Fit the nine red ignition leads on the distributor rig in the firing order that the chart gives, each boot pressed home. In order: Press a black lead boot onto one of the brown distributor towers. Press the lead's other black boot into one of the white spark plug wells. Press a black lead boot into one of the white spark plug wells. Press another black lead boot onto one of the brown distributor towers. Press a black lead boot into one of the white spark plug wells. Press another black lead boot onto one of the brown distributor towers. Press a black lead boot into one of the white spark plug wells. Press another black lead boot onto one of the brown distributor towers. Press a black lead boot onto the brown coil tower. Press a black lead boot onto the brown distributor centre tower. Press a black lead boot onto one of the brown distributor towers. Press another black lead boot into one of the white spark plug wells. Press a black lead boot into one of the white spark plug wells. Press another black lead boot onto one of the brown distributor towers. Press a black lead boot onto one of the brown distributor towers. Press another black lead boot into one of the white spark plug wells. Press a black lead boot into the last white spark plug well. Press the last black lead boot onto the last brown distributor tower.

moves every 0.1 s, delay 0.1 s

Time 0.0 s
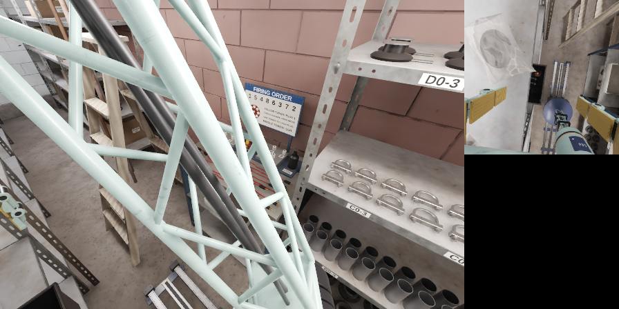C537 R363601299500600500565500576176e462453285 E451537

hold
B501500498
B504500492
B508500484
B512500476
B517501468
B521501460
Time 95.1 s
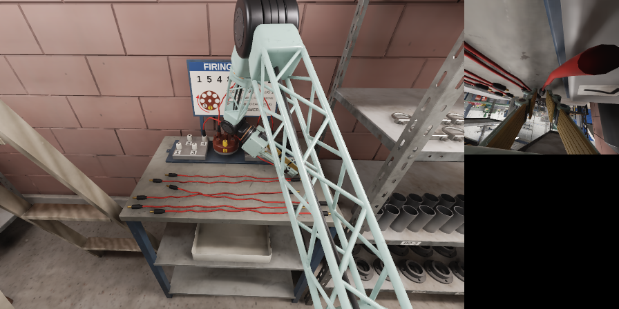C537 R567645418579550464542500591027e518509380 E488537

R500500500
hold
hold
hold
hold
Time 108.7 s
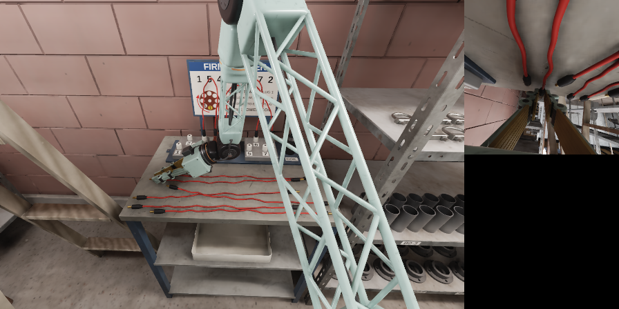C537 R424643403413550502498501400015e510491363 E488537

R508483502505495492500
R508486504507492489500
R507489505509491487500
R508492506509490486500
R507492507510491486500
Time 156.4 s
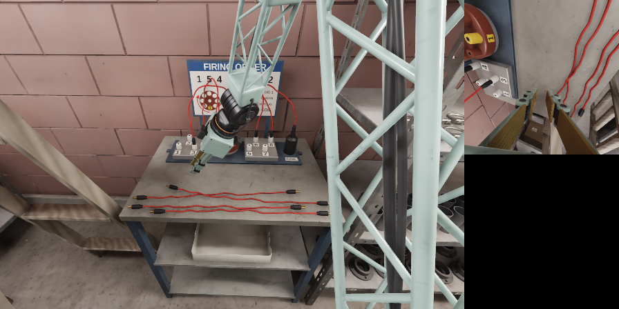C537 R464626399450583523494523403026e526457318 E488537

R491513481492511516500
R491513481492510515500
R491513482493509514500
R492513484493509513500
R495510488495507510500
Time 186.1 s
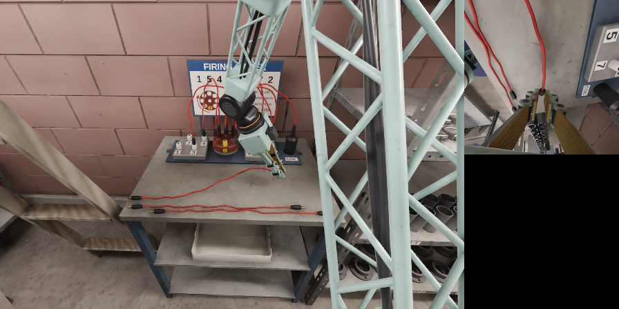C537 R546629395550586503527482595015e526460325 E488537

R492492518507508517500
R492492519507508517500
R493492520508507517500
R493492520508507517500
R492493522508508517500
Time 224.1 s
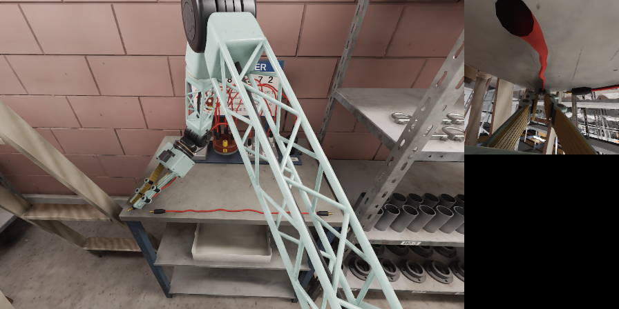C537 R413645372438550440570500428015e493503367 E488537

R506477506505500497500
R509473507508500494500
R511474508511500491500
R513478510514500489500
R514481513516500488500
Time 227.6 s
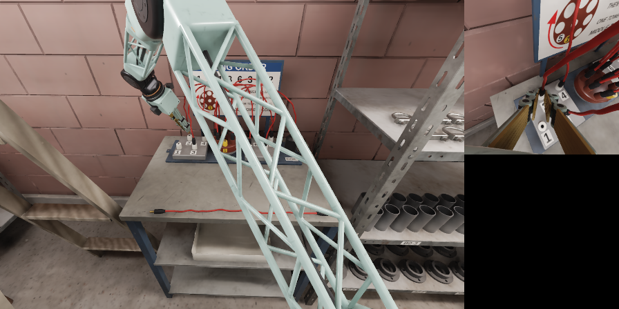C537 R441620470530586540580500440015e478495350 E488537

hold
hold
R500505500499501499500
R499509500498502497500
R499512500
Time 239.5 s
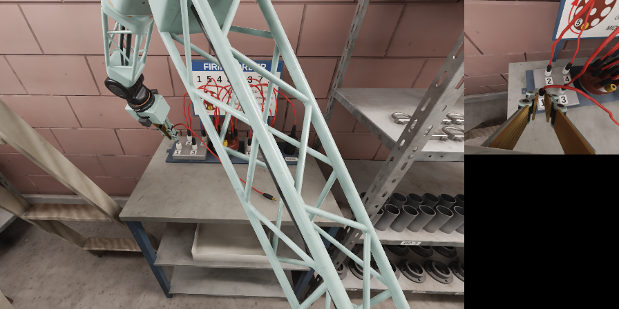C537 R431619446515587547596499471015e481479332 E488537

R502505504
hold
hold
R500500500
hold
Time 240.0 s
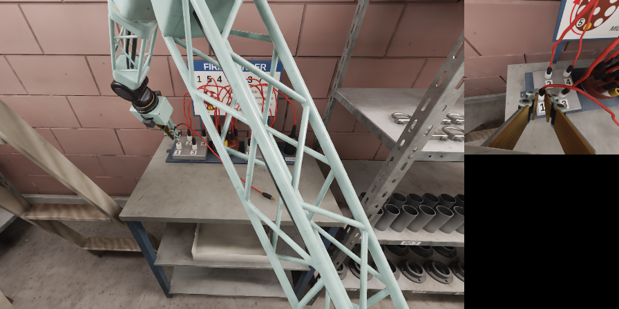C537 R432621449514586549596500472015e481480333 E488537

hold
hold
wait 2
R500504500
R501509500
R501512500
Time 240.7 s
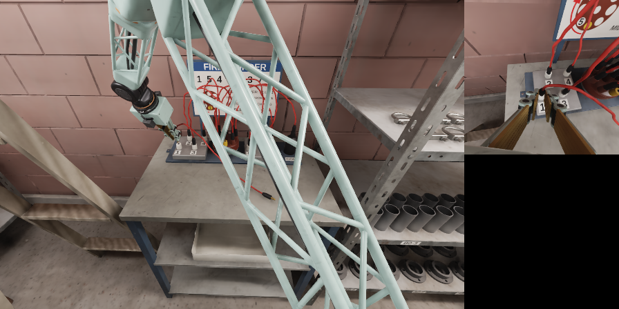C537 R432621449514586548596500471015e481480334 E488537

R501510500
R500506500
hold
hold
hold
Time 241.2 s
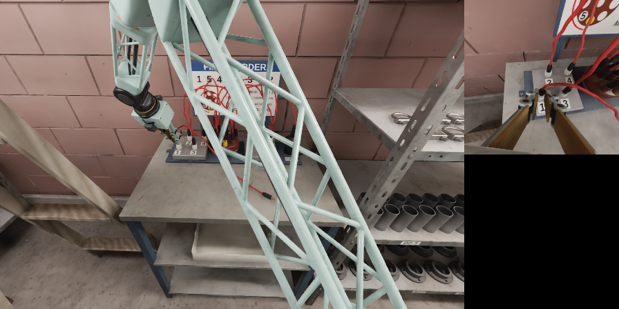C537 R432625449515586549596500471015e480482335 E488537

hold
R500508500
R499513500
R499516500
R499516500
R500515501
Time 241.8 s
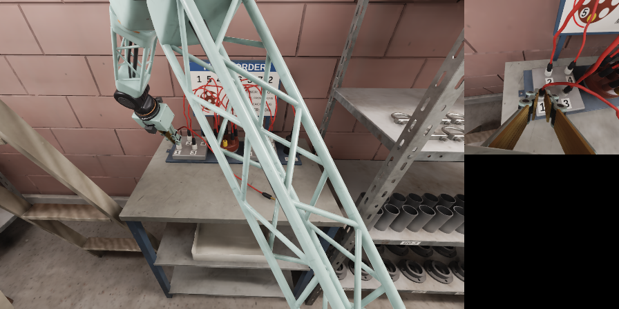C537 R432627450515585550596500471015e479483336 E488537

R500511500
R500505500
R500500500
R500499500
hold
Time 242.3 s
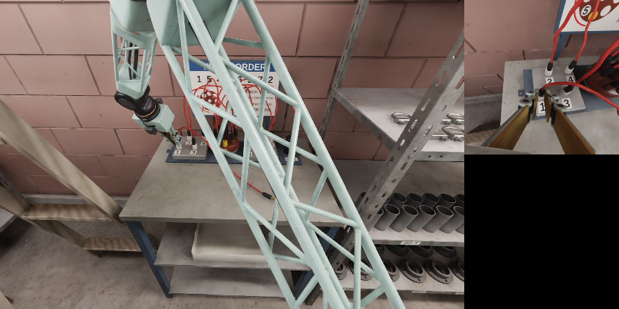C537 R432628449515586549596500471015e479483336 E488537

R499499500
hold
R499499500500500500510
R499500500
hold
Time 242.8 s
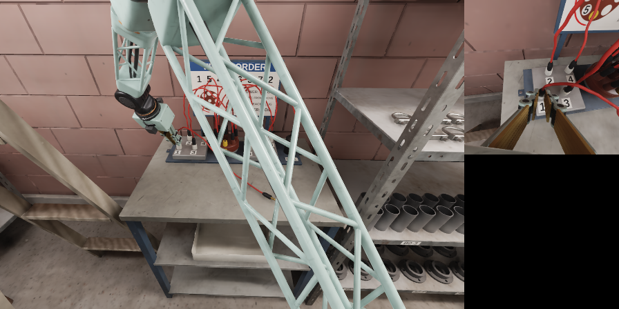C537 R432628449515586548596499471015e479483336 E488537

R500499498
R499496494
R496491486
R495486478
R498484470498498499500
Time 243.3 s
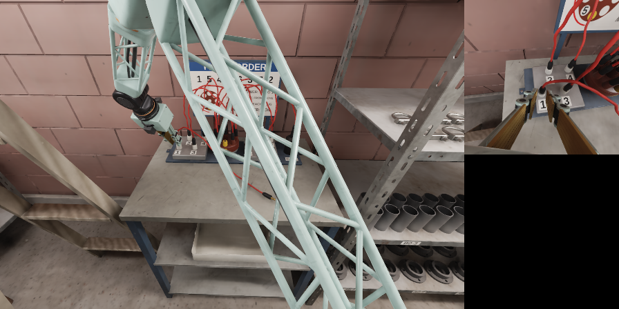C537 R431626447514586549596500471025e479481334 E488537

R505486465496496499500
R518491465492492498500
R532494467489489497500
R541497470487487496500
R543499471486486496500
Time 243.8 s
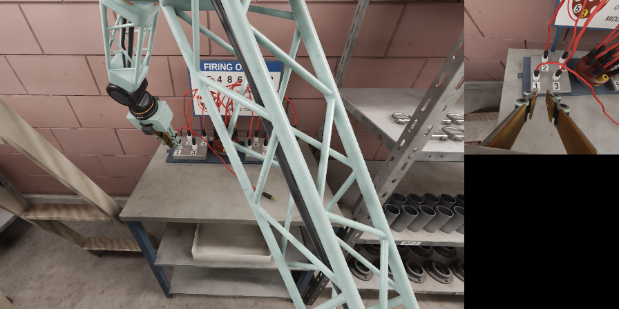C537 R438620430512589544598495482025e487471323 E488537

R544500472486485496500
R544501473486485496500
R544502474486486496500
R544504476485486495500
R545505477485486495500
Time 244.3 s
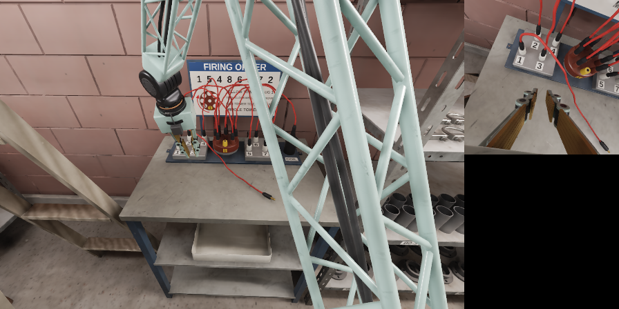C537 R460620415508596528599488511025e503462318 E488537

R544506479486486495500
R545507479486486495500
R545508480486486495500
R545509481486485495500
R545511482486485495500
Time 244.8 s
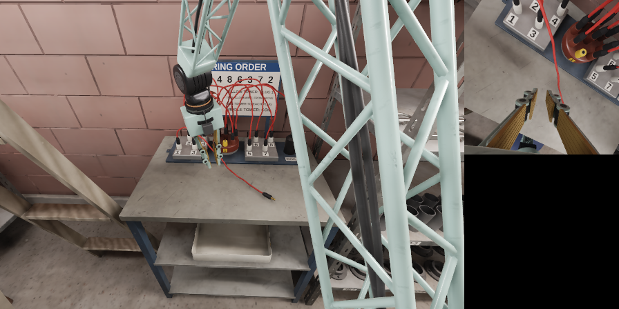C537 R483623404510599508591487540025e514460319 E488537

R544512484487486494500
R544513485487486494500
R545514486487485494500
R545515487487485495500
R542514488488486495500
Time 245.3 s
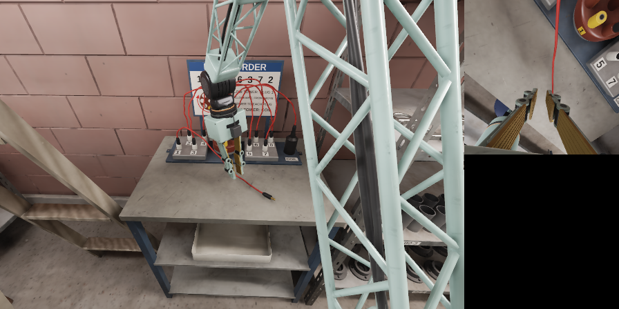C537 R506629395518598490576493565025e520462327 E488537

R538514491489488495500
R527510494492491495500
R517507497495495496500
R507503498498497497500
hold
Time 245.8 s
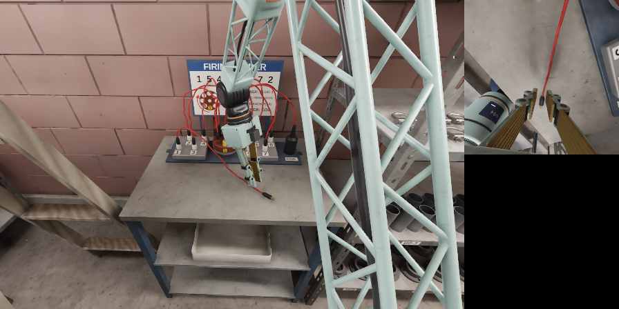C537 R523635391526594479562500578025e524466335 E488537

hold
hold
R503502498498500498500
R508503495497500496500
R515507490494500492500
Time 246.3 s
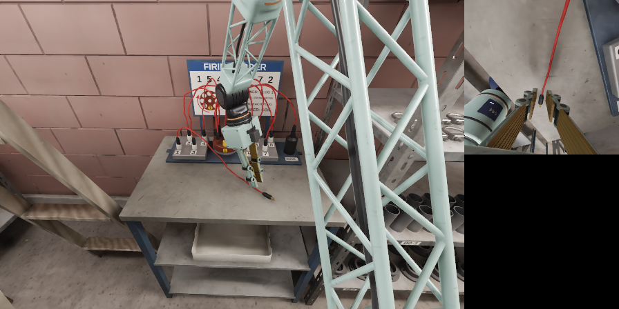C537 R524635391528593478561500579025e523467336 E488537

R521509485492499489500
R520513487492499490500
R517514488494500492500
R512514492
R506513495
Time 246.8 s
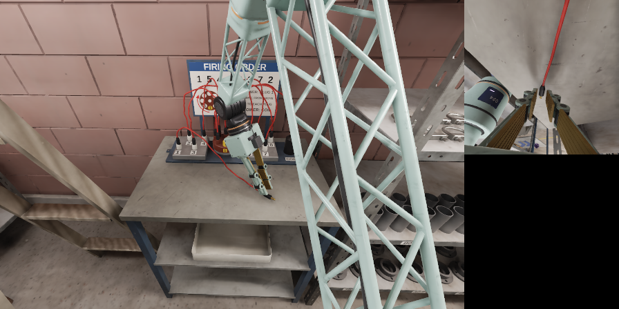C537 R532641385541586469561500580025e519473344 E488537

R503508498
R501505500
hold
hold
R500500500500499500475
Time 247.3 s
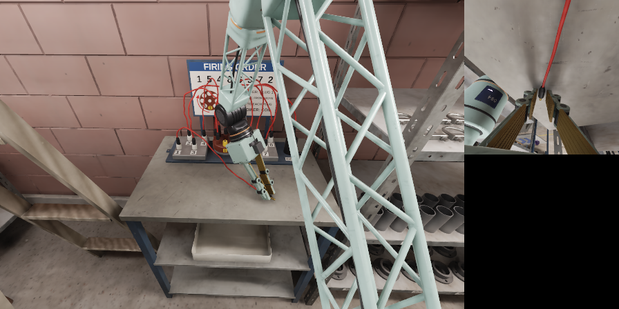C537 R534645383542585468561500579025e519475347 E488537

hold
hold
hold
hold
hold
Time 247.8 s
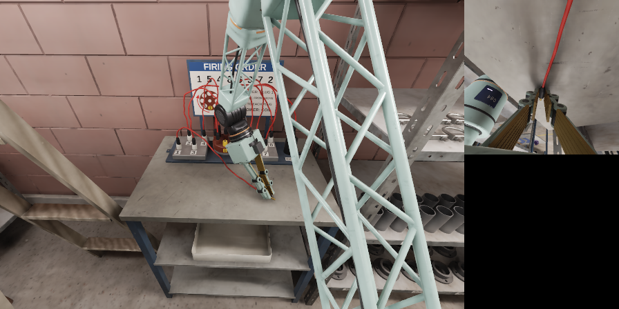C537 R534645383542585468560500580015e519475347 E488537

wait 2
R499496501
R498491502
R496482503502500501500
R494475504505501503500
R493471504510501505500
R493473505514500507500
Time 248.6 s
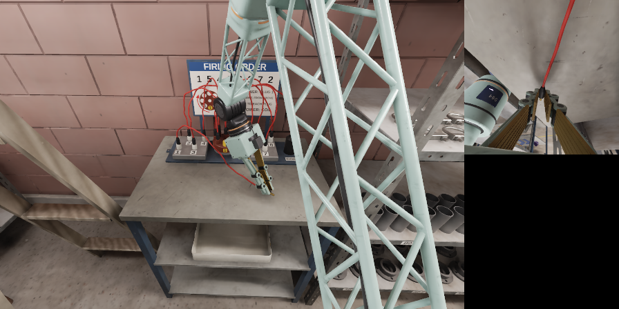C537 R533638385541586471560498580015e520471341 E488537

R493477505517500507500
R492479507518501508500
R490482508519502508500
R489483508519502508500
R488485508519503507500
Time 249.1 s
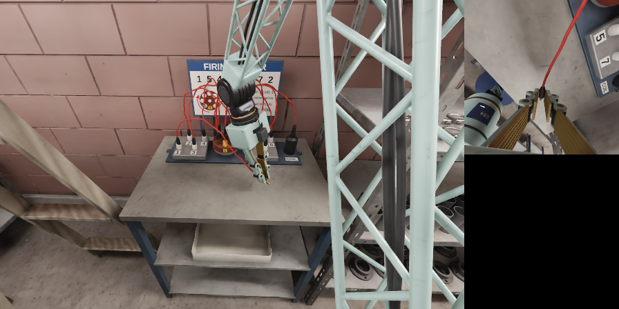C537 R528626388530596497563483576015e527456317 E488537

R489485509519503507500
R488487510519504507500
R487488510518504506500
R487490509516504506500
R489491509514504505500
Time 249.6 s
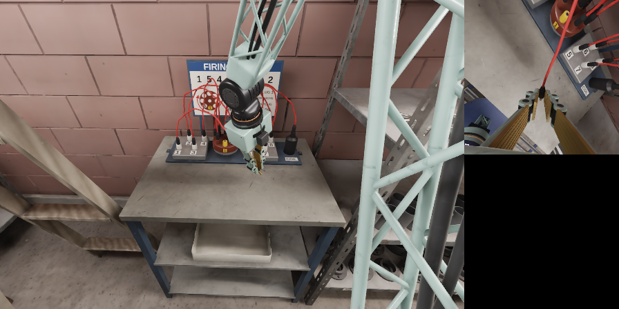C537 R523619392520595525570468564015e532448299 E488537

R490492508513504505500
R490494508511504505500
R491494507510504504500
R491495507510504504500
R491495508510505504500
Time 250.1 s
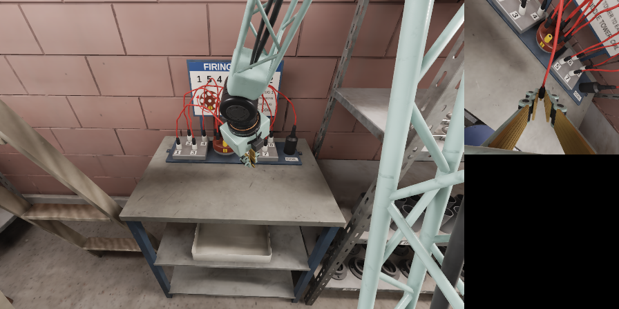C537 R517615397515588546578461549015e532447292 E488537

R491495508510505504500
R490495509510505505500
R488495509511506505500
R488495511512507506500
R486495513513508506500
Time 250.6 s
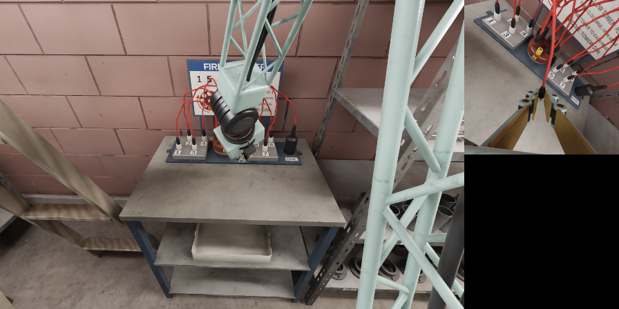C537 R512613401513580558584460536015e529447293 E488537

R484494514513510507500
R482495515514511508500
R481495517514512508500
R480496518513512509500
R480497519512513509500
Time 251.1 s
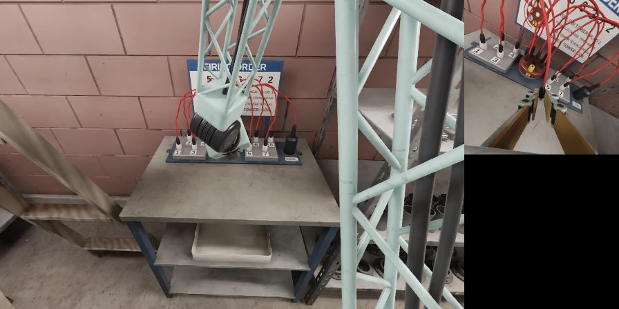C537 R503610409516566573594467509015e519450299 E488537

R481497519511514509500
R480498520511514508500
R480499520510514508500
R480500521508515509500
R480500521507516509500
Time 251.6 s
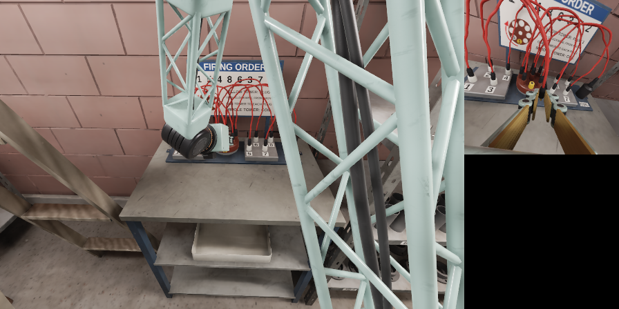C537 R493609419526555579597484480015e505458309 E488537

R482502524506514508500
R487503527505512507500
R498505530503508504500
R506506530502504502500
R510508526
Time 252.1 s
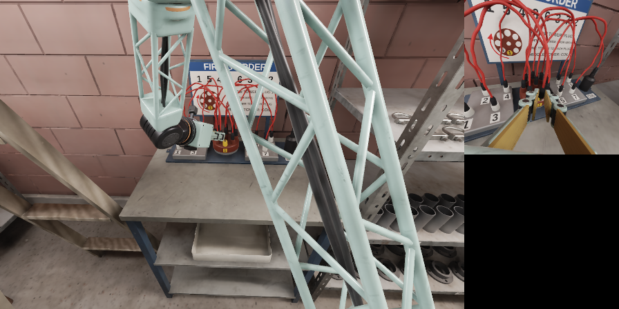C537 R486610432539553575589498455015e494466319 E488537

R510508519501499501500
R507507511
R503505505
R501501501
hold
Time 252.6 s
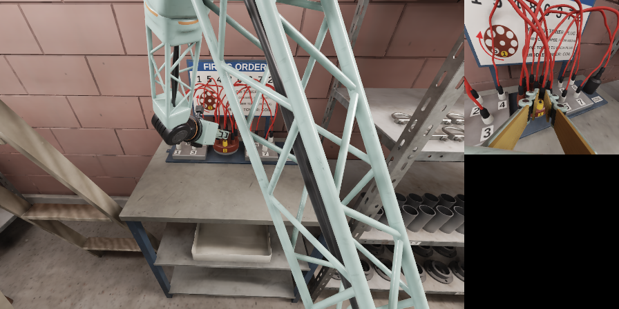C537 R489614441539553576589500454015e494470326 E488537

hold
R500500500
hold
hold
hold
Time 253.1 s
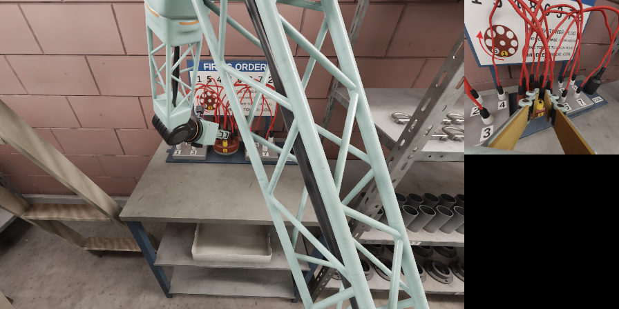C537 R489614441539553576589500454015e494470326 E488537

hold
R499503499500501499500
R499507499
R499509500500501499500
R501508502
R500507501
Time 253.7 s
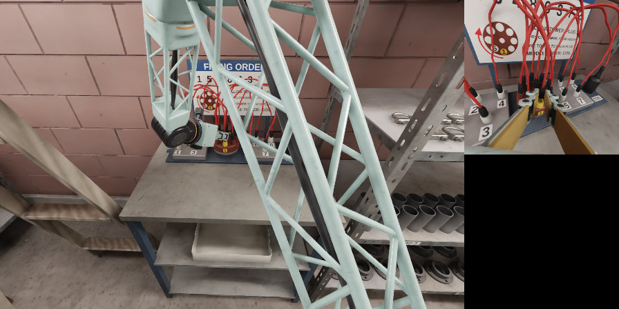C537 R489616441540552575589499454015e492471328 E488537

R500506500
hold
hold
hold
hold
R500506500
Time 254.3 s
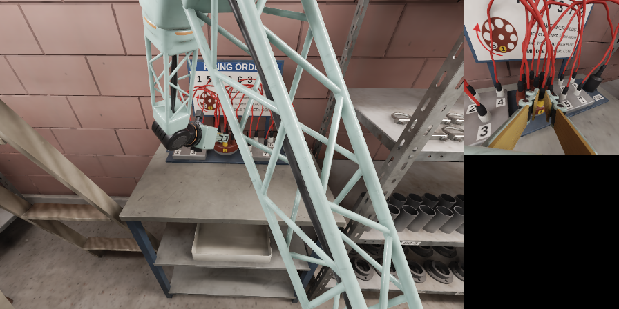C537 R489618441540552575588499453015e491473329 E488537

R500512500
R500515500
R500515500
R500513501
R500510501
